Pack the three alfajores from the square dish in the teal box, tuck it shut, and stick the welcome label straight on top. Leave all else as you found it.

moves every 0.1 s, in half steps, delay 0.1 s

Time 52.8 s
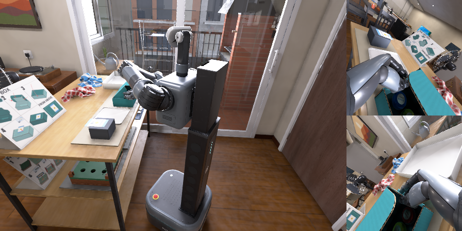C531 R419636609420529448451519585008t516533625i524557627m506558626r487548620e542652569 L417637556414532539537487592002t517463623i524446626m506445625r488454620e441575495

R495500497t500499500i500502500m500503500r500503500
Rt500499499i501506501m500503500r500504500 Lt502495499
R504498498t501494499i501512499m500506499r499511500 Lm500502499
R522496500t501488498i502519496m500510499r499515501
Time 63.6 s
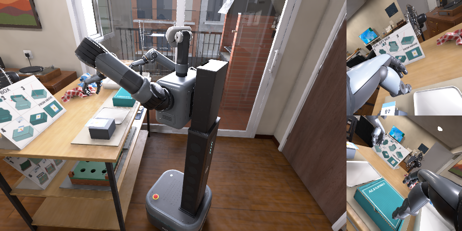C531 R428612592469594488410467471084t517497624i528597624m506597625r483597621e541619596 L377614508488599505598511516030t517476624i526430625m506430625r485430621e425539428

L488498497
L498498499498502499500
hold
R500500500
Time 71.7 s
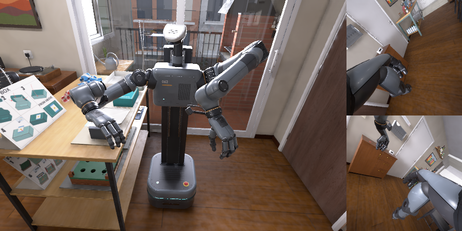C531 R442610398527593474566463435084t517497624i528597624m506597625r483597621e390620505 L543613386505600493448508585030t517476624i526430625m506430625r485430621e592539466

B452503444
R502502497 B460502455
L503504495 B468502465
R504502493 B477501474
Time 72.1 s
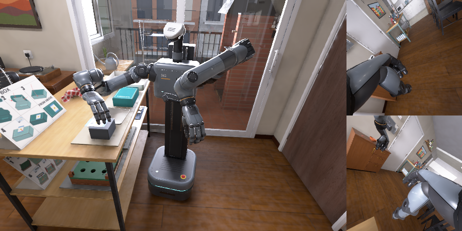C531 R424610429523593470556463426084t517497624i528597624m506597625r483597621e389620535 L522613402504600492462509592030t517476624i526430625m506430625r485430621e584539472

L503502495500500500500 B487501486
R502502494 L503502495
R503502492
hold
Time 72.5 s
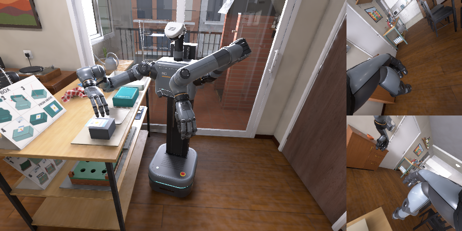C531 R420610439521593469552463423084t517497624i528597624m506597625r483597621e390620547 L517613407503600492466509594030t517476624i526430625m506430625r485430621e582539475

hold
hold
hold
hold
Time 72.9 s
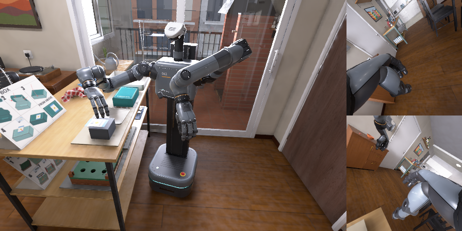C531 R420610439521593470552463423084t517497624i528597624m506597625r483597621e389620547 L517614407503600492466509594030t517476624i526430625m506430625r485430621e582539475

hold
hold
hold
R499500502 B500500500
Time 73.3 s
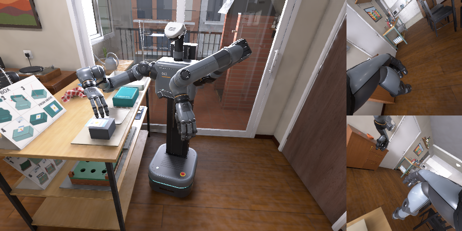C531 R420610439521593470552463423084t517497624i528597624m506597625r483597621e389620547 L516614407503600492467508594030t517476624i526430625m506430625r485430621e581539474

R491508503503498499500
R473522508506494499500
R453536516509490497500
R436548527512484493500e497496512
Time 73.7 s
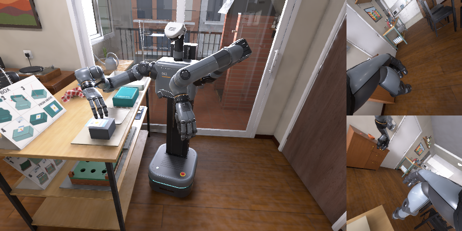C531 R416614440523594473554465424084t517497624i528597624m506597625r483597621e390620549 L516614407503600492467508594030t517476624i526430625m506430625r485430621e581539474

R425552539511478491500e494492515
R419552551505472486500e495494518
R417544562495470479500e495494521
R418532570485468475500e497494519
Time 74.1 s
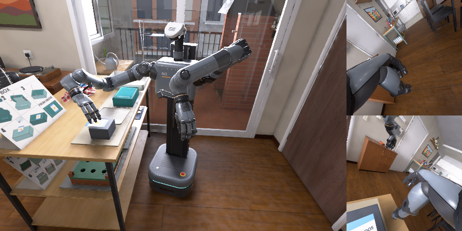C531 R402624448532593483563465431084t517497624i528597624m506597625r483597621e389620552 L516614407503600492467508594030t517476624i526430625m506430625r485430621e581540474

R422520573473470472500e497492519
R426508573463476470500e497494519
R430496571456484472500e497494519
R437490564452490477500e499496516
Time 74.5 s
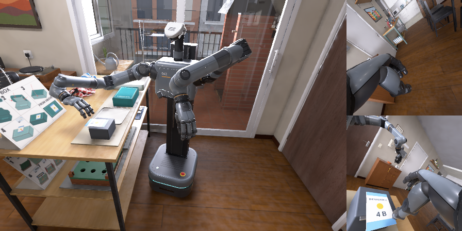C531 R384628465557577472565436458084t517497624i528597624m506597625r483597621e388618558 L516614407503600492467508594030t517476624i526430625m506430625r485430621e581540474

R447488556455494481500e498494511
R458488544461498486500e499494509
R471490529472500491500e499496504
R485494514486500495500
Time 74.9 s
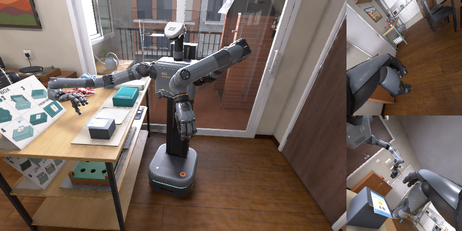C531 R374625475567558454557420482084t517497624i528597624m506597625r483597621e388617560 L516614407503600492467509594030t517476624i526430625m506430625r485430621e581539474

R497498505496500499500
hold
hold
hold
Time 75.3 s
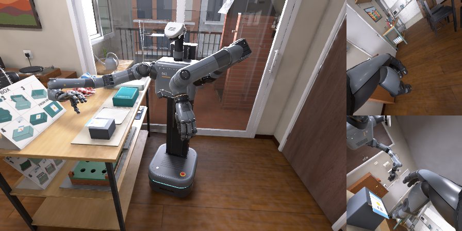C531 R372624477568554450556418487084t517497624i528597624m506597625r483597621e388618560 L516614407503600492467509594030t517476624i526430625m506430625r485430621e581539474

hold
hold
R503498499
hold
R500498500
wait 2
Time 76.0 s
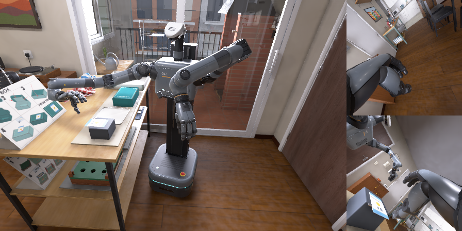C531 R373624477568554450556418487084t517497624i528597624m506597625r483597621e388617560 L516614407503600492467509594030t517476624i526430625m506430625r485430621e581539474

R502514501t500501500i500497501m500499500r500498500
R502528501t500507500i499491501m500494500r501493500
R502538501t500512500i499487500m500489499r501488500
R503542499t500511500m500489500r501488500
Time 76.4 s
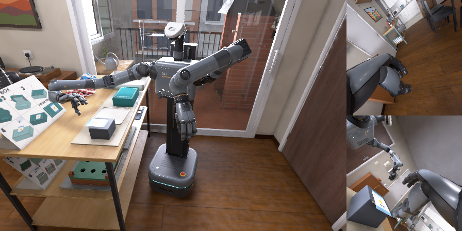C531 R373629477568554450556418487070t517503624i527588625m506591625r484590621e389619560 L516614407503600492467509594030t517476624i526430625m506430625r485430621e581539474

R503546499t500511500i499490500m500488500r501488500
R504544501t500510500i499488500m500488500r501488500
R506544499t500510500i499488500m500488500r501488500e505508496
R507540497500502500500t500509500i499495500m500493500r500495500
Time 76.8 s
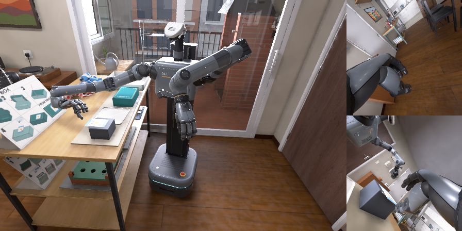C531 R374638477568554450556418487046t517514624i526576625m506578625r485576621e390622558 L516614407503600492467509594030t517476624i526430625m506430625r485430621e581539474

R510528492t500508500i500496500m500495500r500496500
R514518490t500503500m500496500
R510508492t500500499m500499500
Rt500504499i500496499m500497499
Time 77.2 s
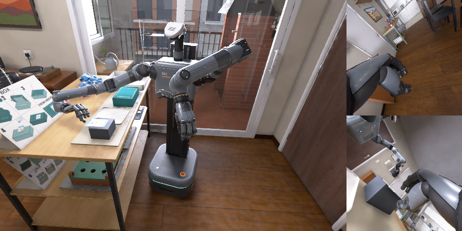C531 R376644475568554450555418486032t517522624i526570625m506571625r485571621e391625558 L516614407503600492467509594030t517476624i526430625m506430625r485430621e581539474

Rt500502500i500499500m500499500
Ri500501500
R502500501
R508500496i500501500
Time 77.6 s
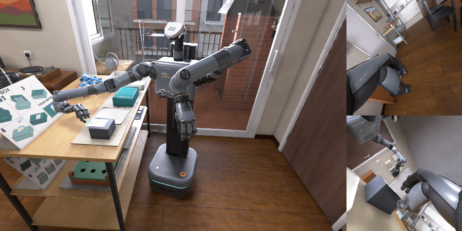C531 R376644475567554450556418486030t517524624i526570625m506570625r485570621e391625558 L516614407503600492467509594030t517476624i526430625m506430625r485430621e581539474

R515500488
R520500485
R522500486
R519500486
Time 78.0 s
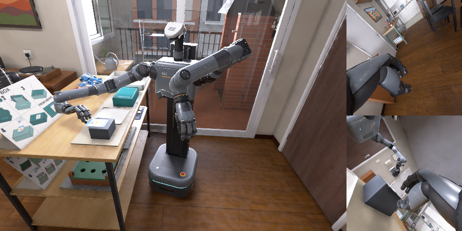C531 R380644472567554450556418486030t517524624i526570625m506570625r485570621e392626559 L516614407503600492467509594030t517476624i526430625m506430625r485430621e581539474

R515500488
R509498494
hold
hold
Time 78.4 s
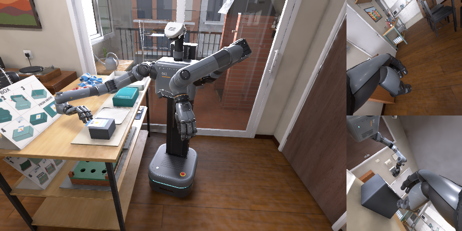C531 R382643470567554450556418486030t517524624i526570625m506570625r485570621e392627559 L516614407503600492467509594030t517476624i526430625m506430625r485430621e581539474

hold
Rt500505500i500495500m500495500r500495500
hold
Rt500505500i500495500m500494500r500495500
Rt500504500i500495500m500494500r500495500
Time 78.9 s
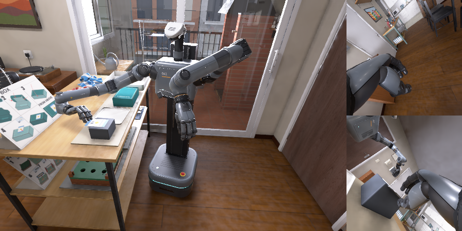C531 R382643471567554450556418486021t517528624i525566625m506566625r486566621e392627559 L516614407503600492467509594030t517476624i526430625m506430625r485430621e581539474

Rt500504500i500495500m500494500r500495500
Rt500504500i500495500m500494500r500495500
Rt500504500i500495500m500494500r500495500
Rt499505500i500495500m500494500r500495500
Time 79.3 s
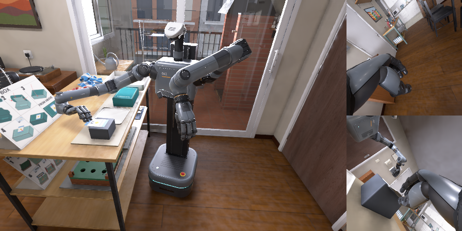C531 R382643471567554450556418486009t517533624i525559625m506557625r486559621e392627559 L516614407503600492467509594030t517476624i526430625m506430625r485430621e581539474

Rt499505500i499495500m500494500r500495500
Rt500505500i499494500r500494500
Rt500505500
Rt501503499i500498499m500498499r501493500
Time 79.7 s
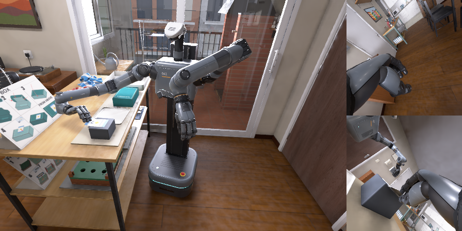C531 R382643471567554450556418486000t517537624i524554625m506553625r487554621e392627559 L516614407503600492467509594030t517476624i526430625m506430625r485430621e581539474

Rt501507497i500497498m500497498
Rt501510496i500495497m500496497
R502494501
R502480501m500495498
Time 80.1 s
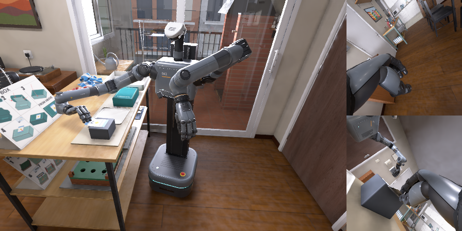C531 R382643470567554450556418487000t517539623i524553624m506553625r487548622e392627559 L516614407503600492467508594030t517476624i526430625m506430625r485430621e581539474

R503468499t501509497r500497499
R506464499r500498499
R510458500e500500510
R514450500e501502513
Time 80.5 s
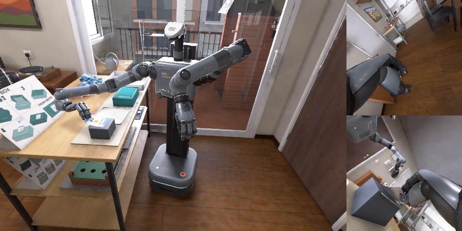C531 R384635470567554450556418486000t517540623i524553624m506552625r488546621e392626561 L516614407503600492467509594030t517476624i526430625m506430625r485430621e581539474

R524438500e503506517
R536426500e507514514
R551426493501502498500e517526511
R567434483502506497500e522536507
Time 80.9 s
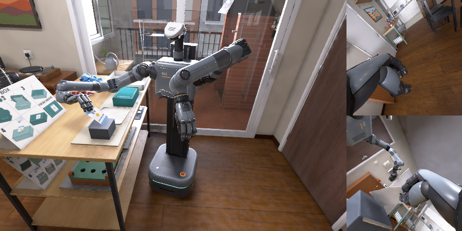C531 R391620470567555449556418485000t517540623i524553624m506552625r488546620e393629564 L516614407503600492467509594030t517476624i526430625m506430625r485430621e581539474

R581452473503510492500e528542509
R589474461504516491500
R594492457505520489500
R488498504500500500500 L497498501
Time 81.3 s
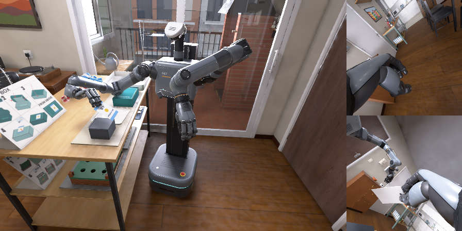C531 R404614465565554447553417480000t517540623i524553624m506552625r488546620e397634566 L517614406503600492466508594030t517476624i526430625m506430625r485430621e581539474

hold
R494498501498500499500
hold
R493504500
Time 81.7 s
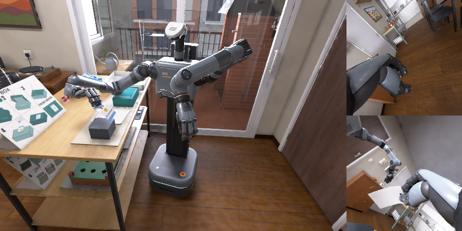C531 R403613465565554447553418481000t517540623i524553624m506552625r488546620e397634566 L517613407503600492467508594030t517476624i526430625m506430625r485430621e581539474

L494500501
Re494490505
Re489482512
hold
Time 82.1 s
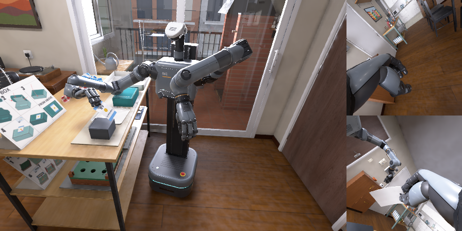C531 R403613465565554447553417481000t517540623i524553624m506552625r488546620e395632567 L517614406503600492467508594030t517476624i526430625m506430625r485430621e581539474

R495500504500500500500
R502498501
hold
hold
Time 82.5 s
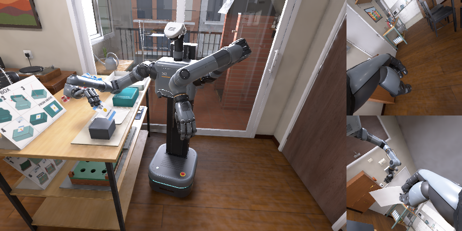C531 R403613465565554447553417481000t517540623i524553624m506552625r488546620e395631567 L516613407503600492467509594030t517476624i526430625m506430625r485430621e581539474

R500500500
R499490502e500490500 L499490502e500492500
R499474502e500476500 L500474500e500476500
R500460500e500462500 L502460501e500462500
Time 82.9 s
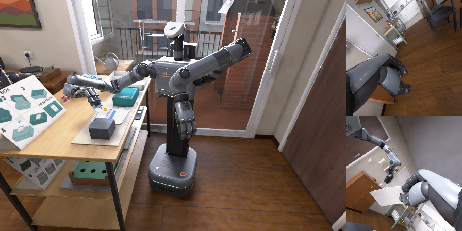C531 R403610465565554447553417481000t517540623i524553624m506552625r488546620e395629567 L516611407503600492467509594030t517476624i526430625m506430625r485430621e581537475

R502452501e498456499 L502450501e502456501
R502450501e498456499 L500450500e502456501
R500454500e498458499 L500454500e500458500
R498458499e500458500 L500458500e500458500
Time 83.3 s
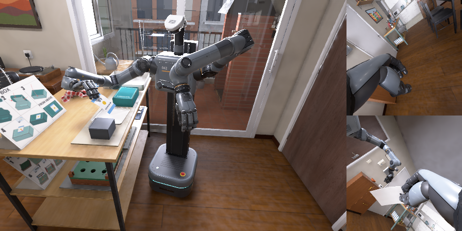C531 R403599466565554447553417481000t517540623i524553624m506552625r488546620e395619567 L516600407503600492467509594030t517476624i526430625m506430625r485430621e582527475

R500460500e500458500 L500462500e500458500
R500468500e502462501 L500470500e497460498
R500484500e503474502 L502484501e498474496
hold
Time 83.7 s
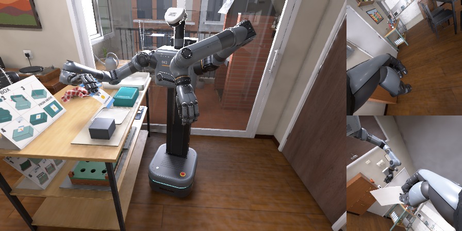C531 R403593465565554447553417481000t517540623i524553624m506552625r488546620e395611567 L516593407503600492467509594030t517476624i526430625m506430625r485430621e581519474

hold
hold
hold
L500498500
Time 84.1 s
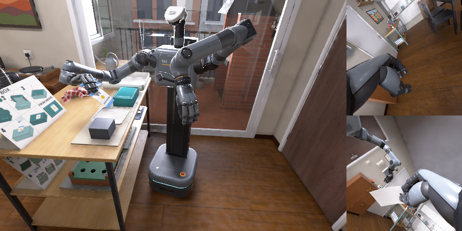C531 R403593465565554447553417481000t517540623i524553624m506552625r488546620e395611567 L516594407503600492467508594030t517476624i526430625m506430625r485430621e582520474

R502498501 B499500497
B497500490
B494500481
Ri500497499m500495497 B490500471
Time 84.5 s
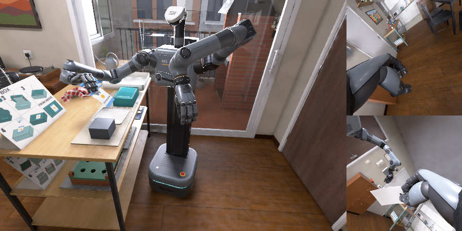C531 R401593469564554445553417479000t517540623i524553624m506552625r488546620e396611572 L513594407503600492469508595030t517476624i526430625m506430625r485430621e580520474

R497498505 L497496505 B487500463
R498498506 B485501456
B483501449
R501500503 L500500500 B481501443
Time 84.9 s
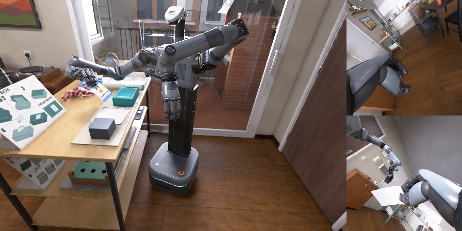C531 R391593492556554437549417473000t517540623i524553624m506551624r488546620e400611594 L494593416502600492482508598030t517476624i526430625m506430625r485430621e569519472

L500500500 B478501438
B476502432
L499498504 B475502427
B474502424
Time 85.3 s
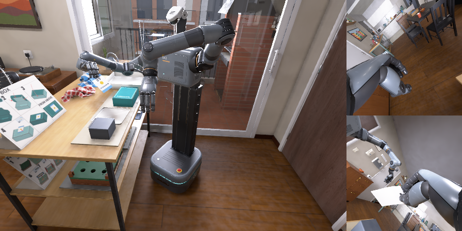C531 R383593528542554427543417463000t517540623i524553624m506551624r488546620e413611626 L468593433500600492502508600030t517476624i526430625m506430625r485430621e553520472

R499500502 B473502423
B472502420
B472502419
B472502419
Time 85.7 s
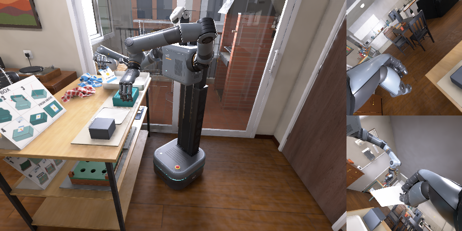C531 R383593573523554419532417454000t517540623i524553624m506551624r488546620e436611660 L442594459498600492526508596030t517476624i526430625m506430625r485430621e534520477

B472502421
B473502423
B475502426
B476502430
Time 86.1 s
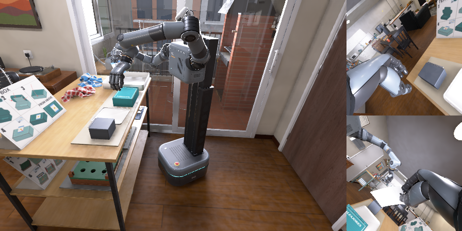C531 R392593610505554416522417448000t517540623i524553624m506551624r488546620e458611681 L426593487496600492546509588030t517476624i526430625m506430625r485430621e522520483

B477502435
B479502441
B482501448
R501500496 L501500496 B484501455
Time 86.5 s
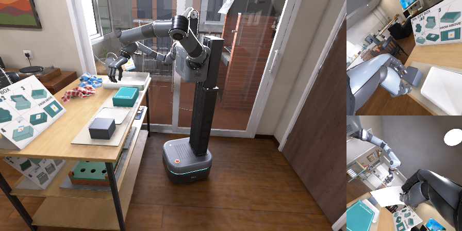C531 R407593642489554417512417445000t517540623i524553624m506551624r488546620e487611700 L416593515495600493562509578030t517476624i526430625m506430625r485430621e509519493

B486501461
R498500496 B489501468
B493501477
B496501486
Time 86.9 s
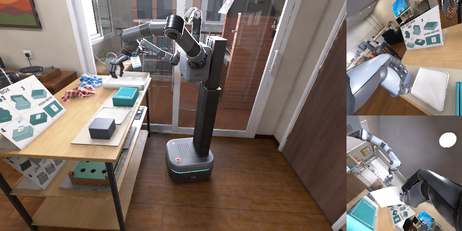C531 R419593658480554418506417444000t517540623i524553624m506551624r488546620e506611708 L414593531494600494570509570030t517476624i526430625m506430625r485430621e503520500

R496500495 L499502494
hold
hold
hold
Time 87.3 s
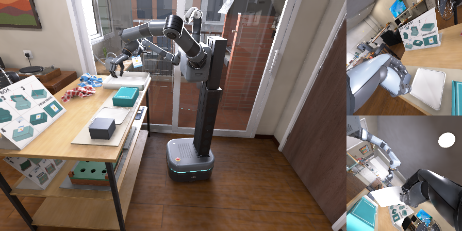C531 R420593660478554419505417444000t517540623i524553624m506551624r488546620e509611709 L413594532494600494572508569030t517476624i526430625m506430625r485430621e502520501

hold
R488502485496510499500t500507498m500496498 L497504508500506500500t500497500i500504500m500503500r500503500 B500500500
R475506466488520499500t500506498i500497499 L494512513501512498500t500491500i499510500m500509500r501509500
R463508448481530499500t500505498i500498499m500497498 L493520517502516497500t500493500i499508500m500507500r501507500
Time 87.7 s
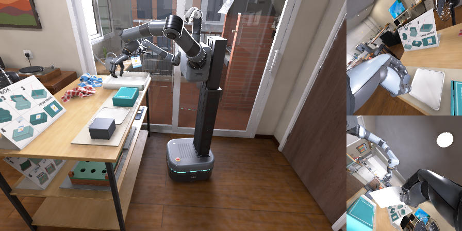C531 R417593656473551418500415447000t516539623i524553624m506551624r488546620e510614708 L413594534494600494575508566023t517473624i525434625m506434625r486433621e502520501

R454510435478538500500i500498500 L491522520502518497500t500494499i500504499m500502499r501507500
R451510430477540499500t500504499m500497499e522540471 L489522524501520496500t500499500i500504500m500502500r500502500
R450510432477542499500r500501500e517536471 L489522527502522497500t500496500i500504500m500505500r500504500
R449510429476542500500e511536466 L490522525502522497500m500504500
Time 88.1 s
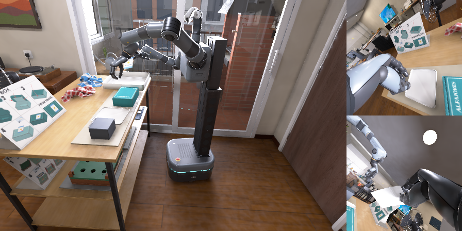C531 R405595642450538422486408464000t516539623i524554625m506551624r488546620e514622702 L411600539497600496584505554012t517468624i525440625m506439625r486439621e499522501

R450512427476542500500i500498499e502534465 L489522524502520497500t500499500m500501500r500503500
R450512427477544499500 L489524524502520497500t500495499i500504499m500501500
R450510427477544499500t500504499 L489524524502522497500t500498500i500501500m500502500
R456510426478544500500 L490522525502522497500t500497499i500502499m500501499
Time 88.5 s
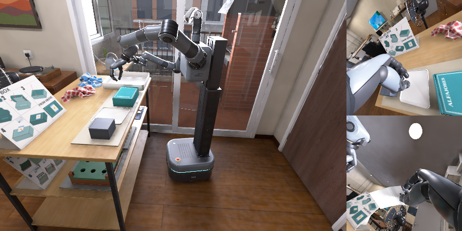C531 R395597629431527433479404484000t516539623i524554625m506551625r487547620e514627696 L408604544499600497591502542006t517464623i524444624m506441625r486442621e496525502

R465514428484546499500 L490522525502522497500t500501500i500499500m500501500
R479516428489546498500e461504476 L489522524502520497500
R492520429495548497500 L489522527502520497500
R507524432501548496500 L489522527502522497500
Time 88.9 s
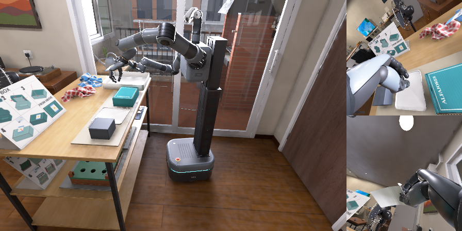C531 R387600612410521461476403505000t516539623i524554625m506551625r487547621e504631687 L406610550502600498597499525005t517464623i524443624m506442625r486442621e492529502

R522524435508546496500 L489522524502522497500
R534524439513544495500 L491524523502520497500
R544526445517544492500 L490522525502520497500
R553526451520542492500 L489522527504522498500
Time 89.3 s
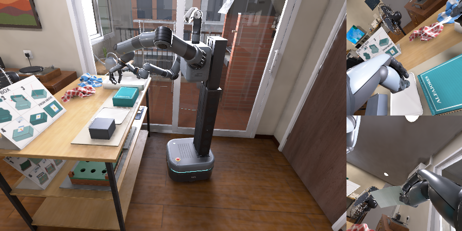C531 R394606600404526495473404505000t516539623i524554625m506551625r487547620e504638670 L403615556505600499599496509005t517464623i524443624m506442625r486442621e489534503

R559526456523540491500 L489522527504522498500
R561528457524538490500 L490524525502520497500
R560528458524538490500e495506443 L490522525502520497500
R561530459524540490500e470494455 L489522524502522497500
